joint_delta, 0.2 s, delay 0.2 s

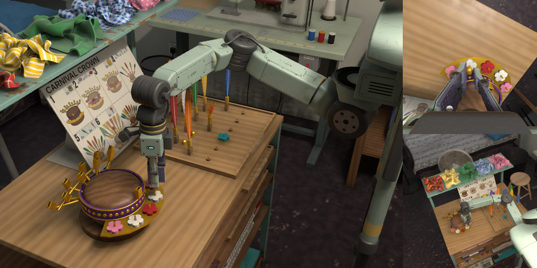R joints 9 107 -88 91 -71 89 63, 641 350 124, -3 5 -100, -34 94 6, 14. Torso joints 602. Base. Camera 154 1132 874, 35 -76 -56, -91 -42 1

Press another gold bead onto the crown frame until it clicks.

R499493494501492489502486 B500500500
